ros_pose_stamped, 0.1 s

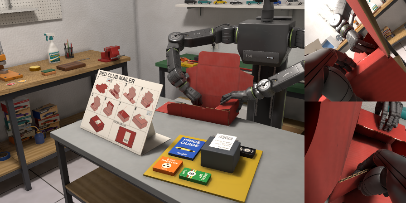R 420 -234 25, -35 3 -94, 17 98 -3, 0, tips -3 46 98, 17 34 100, 6 46 105, -9 36 47, -18 36 42. L 450 -40 63, 6 -42 -90, -13 89 -43, 70, tips 13 2 104, 17 -81 105, 3 -81 105, -10 -81 102, -23 -80 90. Base. Camera 1831 447 645, -77 -53 -36, -56 83 -4
right_pose: {position: {x: 0.4197, y: -0.2338, z: 0.0250}, orientation: {x: -0.087, y: -0.980, z: -0.002, w: 0.176}}
right_gripper: {position: 0.0000}
right_thumb: {thumb_x: -0.0029, thumb_y: 0.0457, thumb_z: 0.0979}
right_index: {index_x: 0.0173, index_y: 0.0344, index_z: 0.1003}
right_middle: {middle_x: 0.0064, middle_y: 0.0464, middle_z: 0.1047}
right_ring: {ring_x: -0.0089, ring_y: 0.0361, ring_z: 0.0468}
right_little: {little_x: -0.0185, little_y: 0.0355, little_z: 0.0423}
left_pose: {position: {x: 0.4505, y: -0.0404, z: 0.0634}, orientation: {x: -0.072, y: 0.973, z: -0.219, w: 0.014}}
left_gripper: {position: 0.0704}
left_thumb: {thumb_x: 0.0127, thumb_y: 0.0021, thumb_z: 0.1042}
left_index: {index_x: 0.0173, index_y: -0.0810, index_z: 0.1051}
left_middle: {middle_x: 0.0032, middle_y: -0.0808, middle_z: 0.1049}
left_ring: {ring_x: -0.0104, ring_y: -0.0813, ring_z: 0.1017}
left_little: {little_x: -0.0230, little_y: -0.0804, little_z: 0.0896}
base: {forward: 0.0000, left: 0.0000, turn_left: 0.000}

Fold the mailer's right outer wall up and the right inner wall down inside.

right_pose: {position: {x: 0.4192, y: -0.2340, z: 0.0213}, orientation: {x: -0.086, y: -0.980, z: -0.005, w: 0.180}}
right_thumb: {thumb_x: 0.0181, thumb_y: 0.0740, thumb_z: 0.0789}
right_index: {index_x: 0.0153, index_y: 0.0254, index_z: 0.0944}
right_middle: {middle_x: 0.0034, middle_y: 0.0270, middle_z: 0.0923}
right_ring: {ring_x: -0.0086, ring_y: 0.0359, ring_z: 0.0467}
right_little: {little_x: -0.0180, little_y: 0.0351, little_z: 0.0428}
left_pose: {position: {x: 0.4521, y: -0.0411, z: 0.0606}, orientation: {x: -0.074, y: 0.977, z: -0.200, w: 0.014}}
left_thumb: {thumb_x: 0.0127, thumb_y: 0.0025, thumb_z: 0.1044}
left_index: {index_x: 0.0171, index_y: -0.0806, index_z: 0.1052}
left_middle: {middle_x: 0.0032, middle_y: -0.0807, middle_z: 0.1046}
left_ring: {ring_x: -0.0104, ring_y: -0.0814, ring_z: 0.1017}
left_little: {little_x: -0.0233, little_y: -0.0818, little_z: 0.0895}
base: {forward: 0.0001, left: -0.0001, turn_left: 0.000}
